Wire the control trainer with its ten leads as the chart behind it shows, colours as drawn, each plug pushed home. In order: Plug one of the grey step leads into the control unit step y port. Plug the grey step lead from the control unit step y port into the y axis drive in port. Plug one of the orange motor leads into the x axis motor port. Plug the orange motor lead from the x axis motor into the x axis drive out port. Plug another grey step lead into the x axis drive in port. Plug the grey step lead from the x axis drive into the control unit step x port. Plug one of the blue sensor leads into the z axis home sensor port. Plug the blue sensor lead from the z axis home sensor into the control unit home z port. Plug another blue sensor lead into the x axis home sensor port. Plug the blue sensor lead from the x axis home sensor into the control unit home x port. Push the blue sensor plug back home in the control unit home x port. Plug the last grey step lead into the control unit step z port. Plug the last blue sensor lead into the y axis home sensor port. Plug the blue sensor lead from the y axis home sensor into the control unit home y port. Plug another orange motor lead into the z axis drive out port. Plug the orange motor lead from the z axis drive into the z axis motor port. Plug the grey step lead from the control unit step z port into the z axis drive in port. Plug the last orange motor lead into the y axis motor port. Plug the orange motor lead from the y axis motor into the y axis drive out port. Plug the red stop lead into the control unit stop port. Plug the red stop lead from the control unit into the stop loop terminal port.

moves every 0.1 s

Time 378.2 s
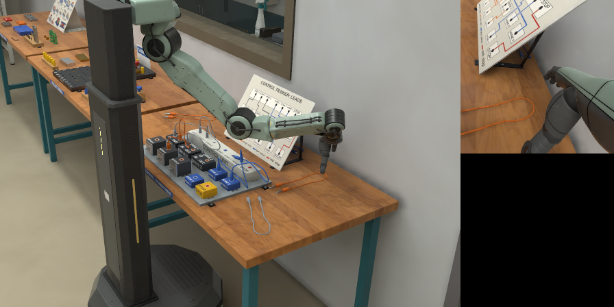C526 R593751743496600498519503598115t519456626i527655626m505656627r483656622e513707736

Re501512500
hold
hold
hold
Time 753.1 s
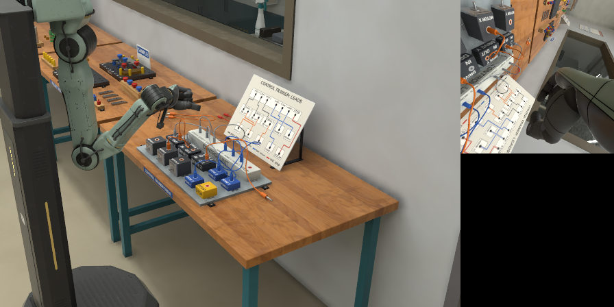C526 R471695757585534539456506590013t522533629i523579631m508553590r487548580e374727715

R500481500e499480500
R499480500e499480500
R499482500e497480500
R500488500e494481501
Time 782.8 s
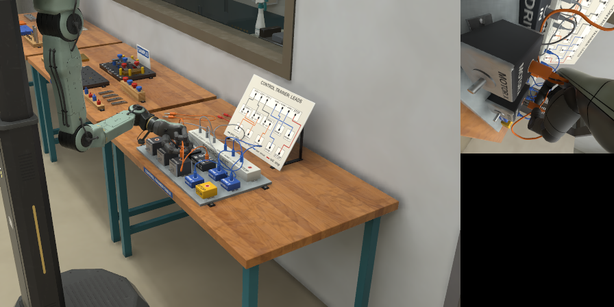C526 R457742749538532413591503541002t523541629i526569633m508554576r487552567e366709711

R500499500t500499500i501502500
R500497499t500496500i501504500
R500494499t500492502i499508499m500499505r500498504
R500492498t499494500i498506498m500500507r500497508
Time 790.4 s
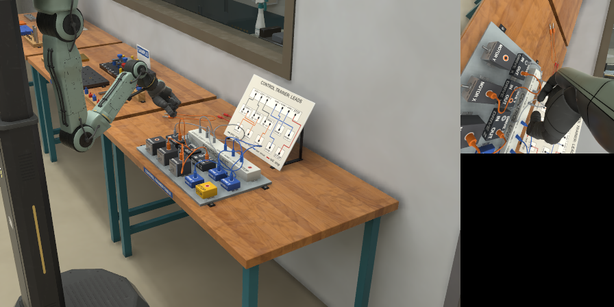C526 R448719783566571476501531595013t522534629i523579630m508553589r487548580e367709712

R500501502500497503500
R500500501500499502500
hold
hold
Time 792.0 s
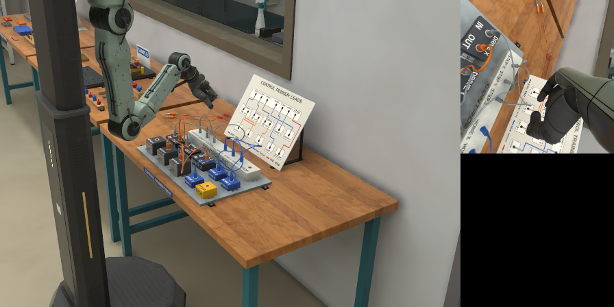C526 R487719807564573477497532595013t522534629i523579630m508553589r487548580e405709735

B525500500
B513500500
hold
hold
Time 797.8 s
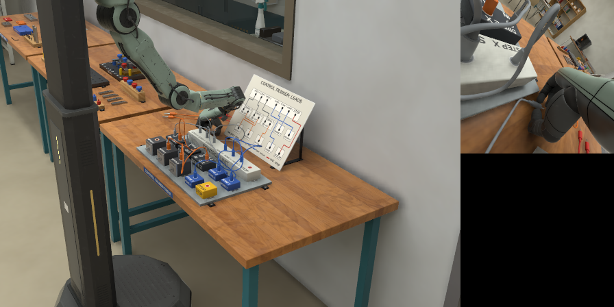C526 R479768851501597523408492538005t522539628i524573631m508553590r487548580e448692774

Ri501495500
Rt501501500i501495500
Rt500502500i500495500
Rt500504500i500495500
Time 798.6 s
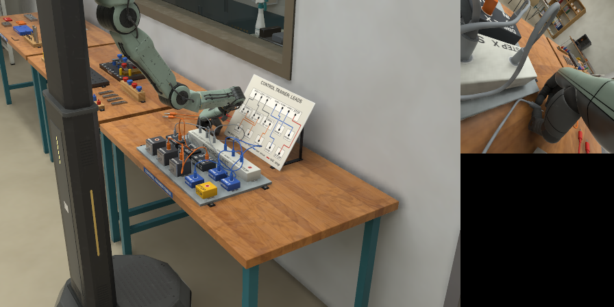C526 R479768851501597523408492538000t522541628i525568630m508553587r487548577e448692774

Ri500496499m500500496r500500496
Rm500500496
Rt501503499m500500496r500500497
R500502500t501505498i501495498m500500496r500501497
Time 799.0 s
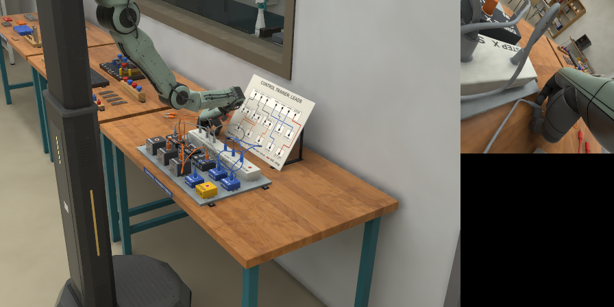C526 R479768851501597523408491538000t522541628i525567630m508553582r487549573e448692774

R500500500t502509496i502491496m500500496
R500499500t501511495i502490494m500500497r500501497
R500496500t501509496i502490494m500501497r500501497
R500493499t501506498i501492496
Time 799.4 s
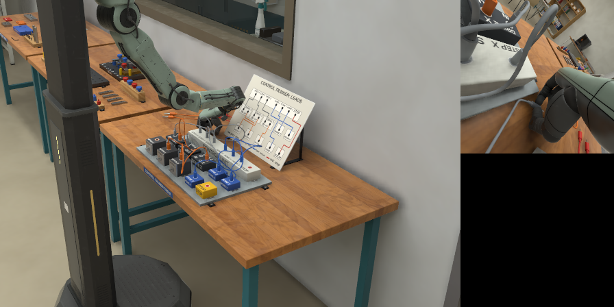C526 R479768851501597523408492538000t522542627i525567631m508553578r487550570e448692773

R500491499t501504499i501494497m500501498r500501498
R499490500r499502499
R500490500
R500491500
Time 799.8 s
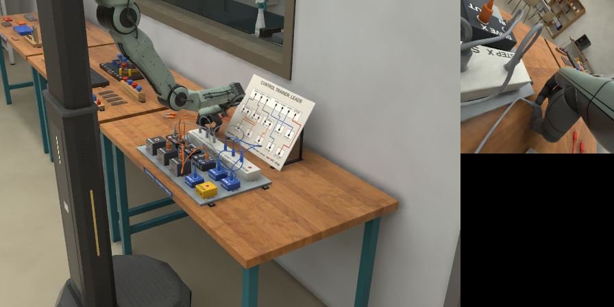C526 R479763851501597523408492538000t522542628i525567631m508554576r486552568e447693772

R500493500
R500494500
R500497500
hold
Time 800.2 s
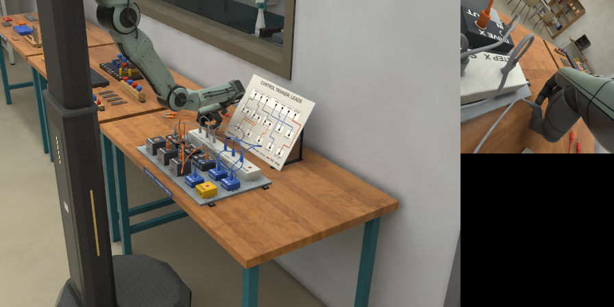C526 R479761851501597523408492538000t522542628i525567631m508554576r486552568e447693772

hold
R498499502
R494498505
R489496509
R485495513
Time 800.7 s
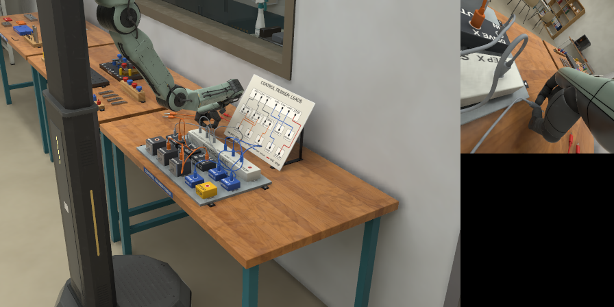C526 R476760853501597523408492538000t522542628i525567631m508554576r486552568e446694773

R481494517
R479494519499501501500
R479497520499502501500
R480501519498502501500
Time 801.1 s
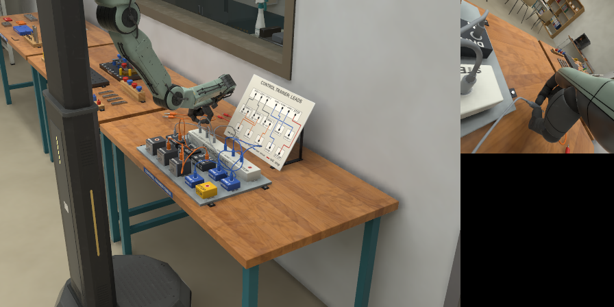C526 R467758861500598522409492540000t522542628i525567631m508554576r486552568e442694776

R481507518497502502500
R482510518496503503500t500504499
R484512516496504503500t500505499i501493496
R488512513497503502500t500506498i501492495
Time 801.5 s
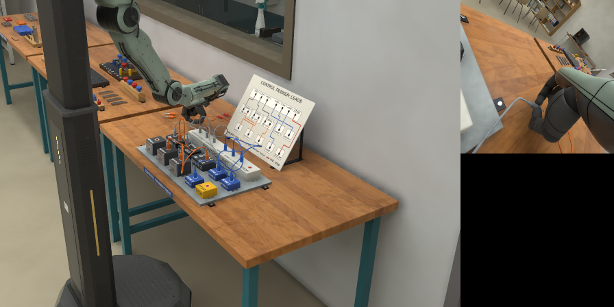C526 R459762868498599515411491544000t522542629i525567631m508554576r486552568e441691782

R491511510498502501500t501508497i502491495
R495509507t501509496i502490494
R497508504500501500500t501510495i502489493
R499507502t501508497i502490494
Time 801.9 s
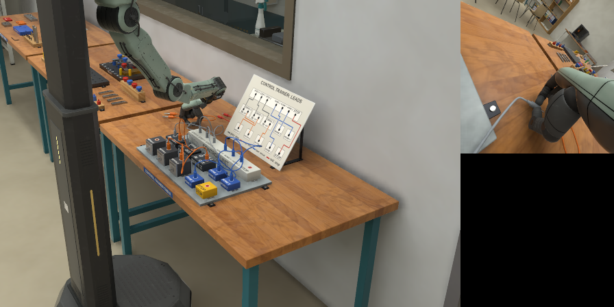C526 R456767871497599513412491547000t522542628i525567631m508554576r486552568e441689786

R500504502t500505499i501493496m500500499r500500499
R500502501t500503499i501494496
hold
Rt500504498
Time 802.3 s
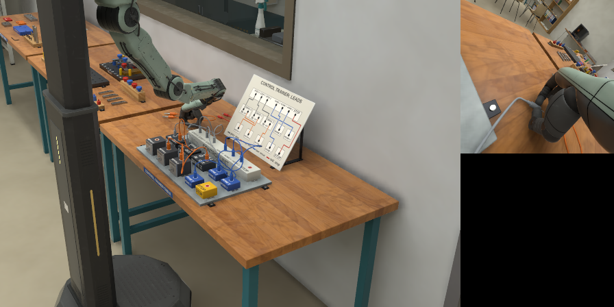C526 R456768872497599513412491547000t522542629i525567631m508554575r486552567e442688786

hold
hold
Rt500502499i501497498
Rt500500501i500499500
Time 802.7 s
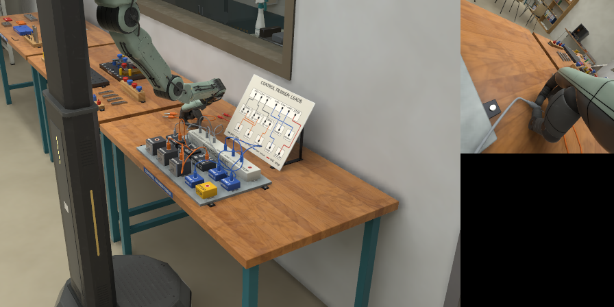C526 R456768872497599513412491547000t522542629i525567631m508554575r486552567e442688786

Rt500499500i500501500
hold
Rt500499499i500501499
Rt500498500i500502500
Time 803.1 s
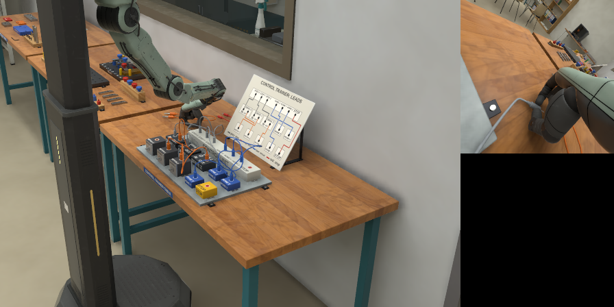C526 R456768872497599513412491547002t522540629i525568631m508554575r486552567e442688786

Rt500495500i499505500m500500501r500500501
Rt500492502i498510500m500499506r500498505
Rt500494500i499509500m500499507r501496508
Rt500498500m500500507r501497508
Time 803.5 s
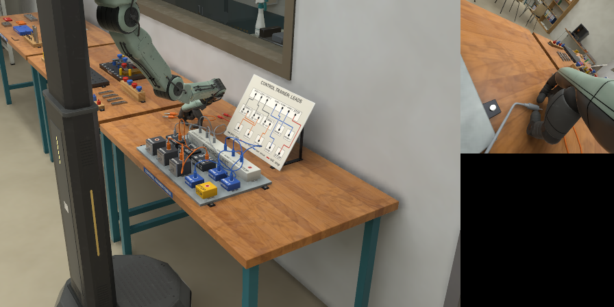C526 R456768872497599513412491547013t522533630i523577631m508553580r486550572e442688786

Rm500500507r500499507
Rm500500506
Rm500499505r500500503
R500499501
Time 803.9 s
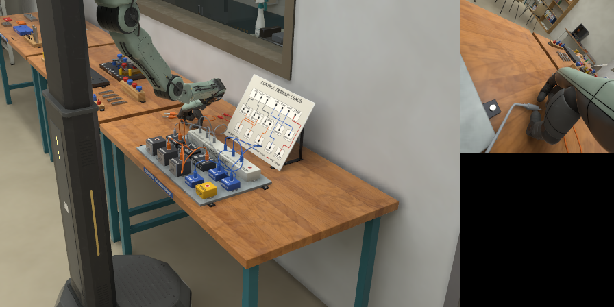C526 R456768872497599513412491547013t522533629i523579631m508553588r486549579e442688786

hold
R500498500
R500494499
R500488500
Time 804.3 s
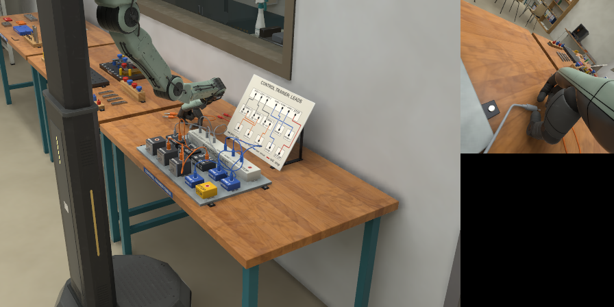C526 R456767872497599513412491547013t522533629i523579631m508552589r487548579e441689786

R500483500
R500480500
R500482500
R501487500
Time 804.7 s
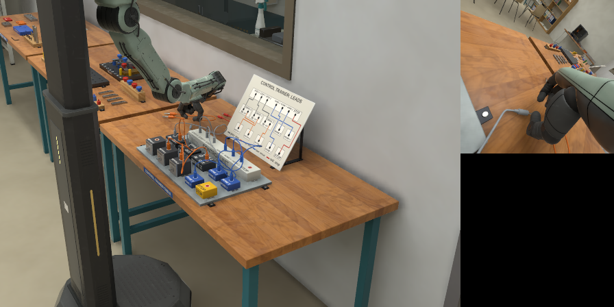C526 R456759872497599513412491547013t522533629i523579631m508552589r487548579e440690784

R500493500
R500497500
hold
hold
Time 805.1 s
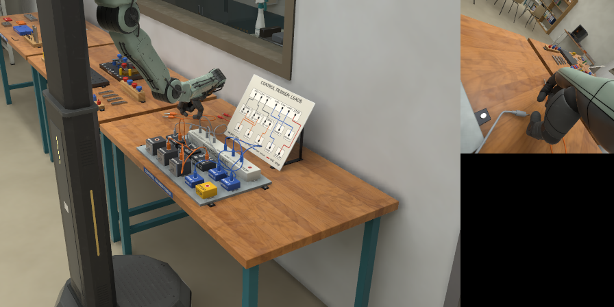C526 R456757872497599513412491547013t522533629i523579631m508552589r487548579e440690784

R500496500
R500490500
R501481500
R502473500500501501500
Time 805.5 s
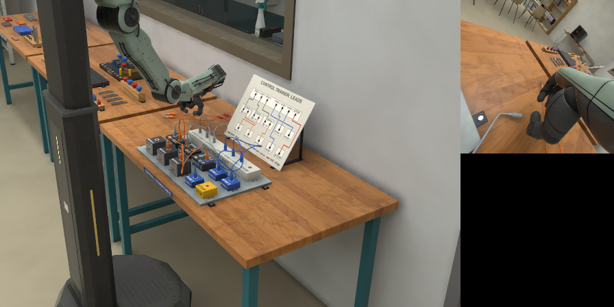C526 R457751872497599514412491547013t522533629i523579631m508552589r487548579e440691784

R504464501500504502500
R505459502500507502500
R507459503501510503500
R508462503501513505500
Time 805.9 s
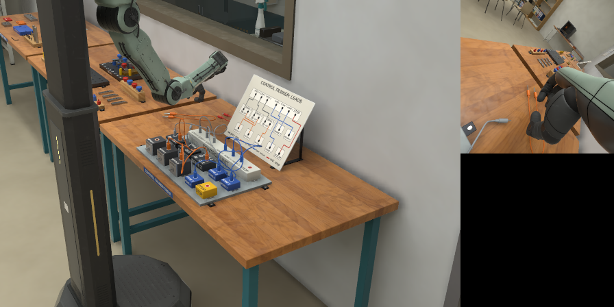C526 R459733873495599515419487557013t522533629i523579631m508552589r487548579e440691782

R510466504501515506500
R511470504501516506500
R512474504501516505500
R511476504502516505500
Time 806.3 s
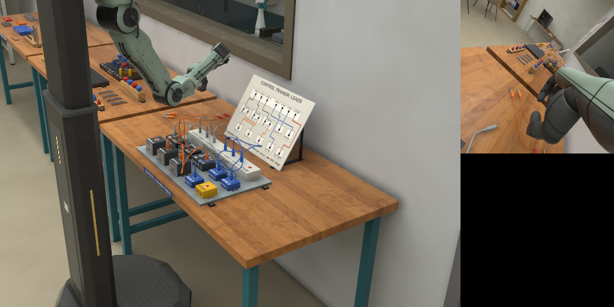C526 R464720875491598518437480575013t522533629i523579631m508552589r487548579e442692780

R511478504502516505500
R511481504502517505500
R512483504502517505500
R512484504502516506500
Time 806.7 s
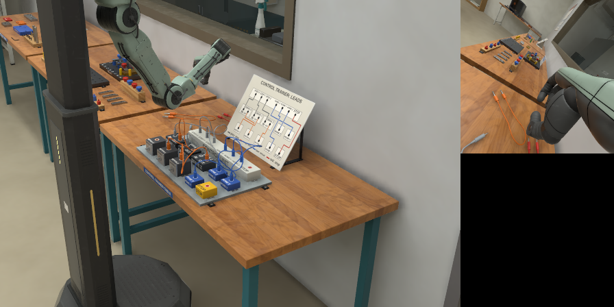C526 R469712877488597523460474588013t522533629i523579631m508552589r487548579e441694777

R511484504502516505500
R511485504502516505500
R511486504502516505500
R511488503501517505500
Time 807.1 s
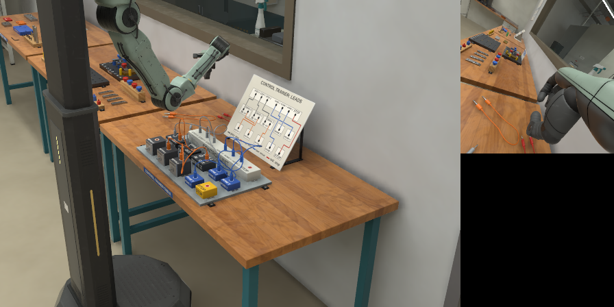C526 R474705879487595529485469594013t522533629i523579631m508552589r487548579e441695775

R511488503501517505500
R511488504502516505500
R511489504502516504500
R510490504502516504500
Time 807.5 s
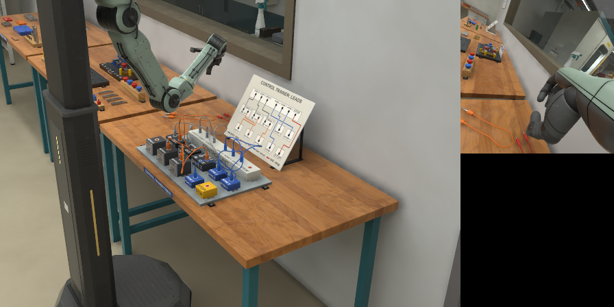C526 R479700881487593534511467594013t522533629i523579631m508552589r487548579e439696774

R510490503502516505500
R510491503502517505500
R511491504502517505500
R510491504501516505500
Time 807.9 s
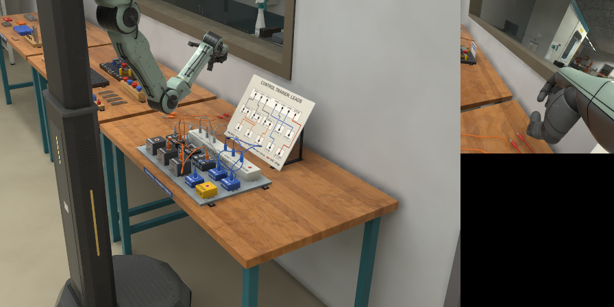C526 R484696883489591539537467587013t522533629i523579631m508552589r487548579e437697773

R510491503501516504500
R510492503502517504500
R509493503502517505500
R508493504501516505500
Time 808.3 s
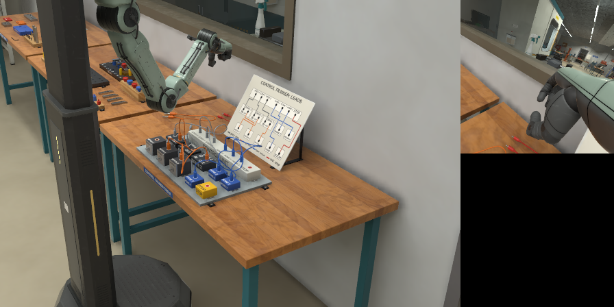C526 R488692885492590544560469574013t522533629i523579631m508552589r487548579e436697775

R509494503501516504500
R508495503501515504500
R506496503501513504500
R505497502501511503500
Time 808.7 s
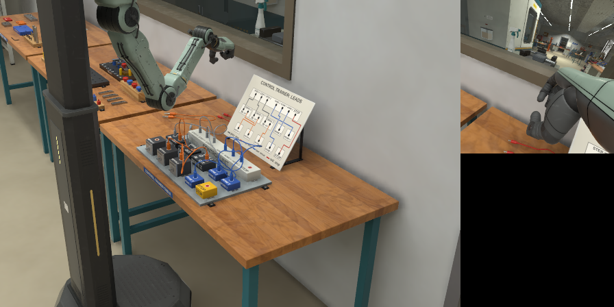C526 R491690886496588547577473558013t522533629i523579631m508552589r487548579e435696777

R503498501501508502500
R502499501500504501500
R501499500500502500500
hold
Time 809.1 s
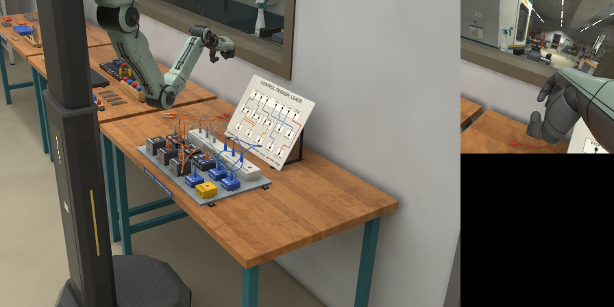C526 R492690886498588547580474553013t522533629i523579631m508552589r487548579e434695778

hold
R500500500
hold
B495500500
B485500500
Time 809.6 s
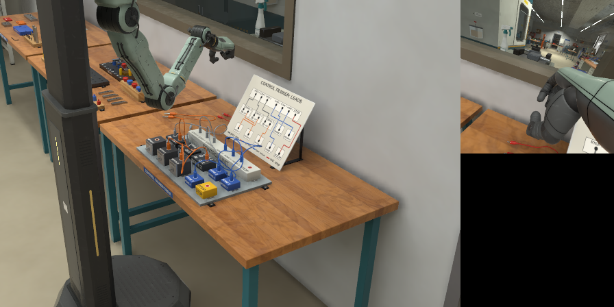C526 R492690886497588547580474553013t522533629i523579631m508552589r487548579e433695778

B474500500
B465500500
B457500500
B451500500
